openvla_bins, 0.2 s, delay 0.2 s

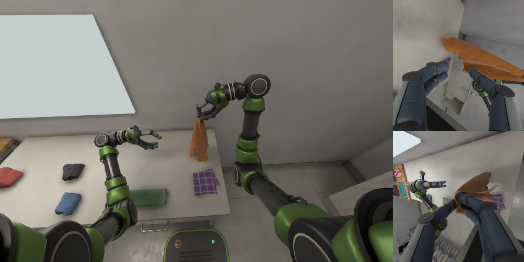R 21 -68 582, -54 46 71, 84 25 48, 0, tips 0 -7 146, 12 5 147, -12 4 147. L -212 54 721, 87 24 44, 47 -70 -54, 40, tips 0 29 146, 12 -28 147, -12 -28 147. Base. Head -3 49. Camera 1600, 0 -66 -75

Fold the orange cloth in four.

128 128 128 128 128 128 0 128 128 128 128 128 128 128 128 128 128 128 128 128 128 128 81 128 128 128 128 128 128 128 128 128 128 128 128 128 128
